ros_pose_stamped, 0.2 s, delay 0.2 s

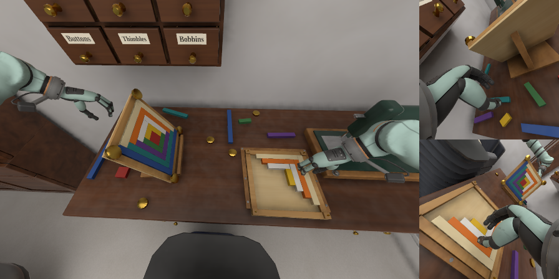R 399 -306 76, 0 0 -100, 0 100 0, 26, tips 13 20 104, 20 59 105, 6 59 105. L 540 402 163, -3 -4 -100, -51 86 -2, 32, tips 12 -17 104, 20 -61 105, 5 -62 105. Base. Head 3 41. Camera 207 5 512, 57 4 -82, 5 -100 -1
right_pose: {position: {x: 0.3991, y: -0.3065, z: 0.0762}, orientation: {x: 0.002, y: -1.000, z: -0.001, w: 0.001}}
right_gripper: {position: 0.0256}
right_thumb: {thumb_x: 0.0127, thumb_y: 0.0205, thumb_z: 0.1042}
right_index: {index_x: 0.0204, index_y: 0.0589, index_z: 0.1052}
right_middle: {middle_x: 0.0057, middle_y: 0.0585, middle_z: 0.1051}
left_pose: {position: {x: 0.5396, y: 0.4024, z: 0.1630}, orientation: {x: 0.264, y: -0.964, z: 0.016, w: 0.022}}
left_gripper: {position: 0.0323}
left_thumb: {thumb_x: 0.0122, thumb_y: -0.0168, thumb_z: 0.1043}
left_index: {index_x: 0.0202, index_y: -0.0614, index_z: 0.1051}
left_middle: {middle_x: 0.0055, middle_y: -0.0618, middle_z: 0.1051}
base: {forward: 0.0000, left: 0.0000, turn_left: 0.000}
head: {pan: 0.051, tilt: 0.722}

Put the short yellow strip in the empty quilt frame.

right_pose: {position: {x: 0.3991, y: -0.3065, z: 0.0762}, orientation: {x: 0.002, y: -1.000, z: 0.000, w: 0.002}}
right_thumb: {thumb_x: 0.0124, thumb_y: 0.0207, thumb_z: 0.1043}
right_index: {index_x: 0.0203, index_y: 0.0578, index_z: 0.1052}
right_middle: {middle_x: 0.0056, middle_y: 0.0577, middle_z: 0.1051}
left_pose: {position: {x: 0.5790, y: 0.4403, z: 0.0733}, orientation: {x: 0.319, y: -0.948, z: 0.001, w: 0.006}}
left_gripper: {position: 0.0320}
left_thumb: {thumb_x: 0.0123, thumb_y: -0.0167, thumb_z: 0.1043}
left_index: {index_x: 0.0202, index_y: -0.0611, index_z: 0.1050}
left_middle: {middle_x: 0.0055, middle_y: -0.0619, middle_z: 0.1051}
base: {forward: 0.0000, left: 0.0001, turn_left: 0.000}
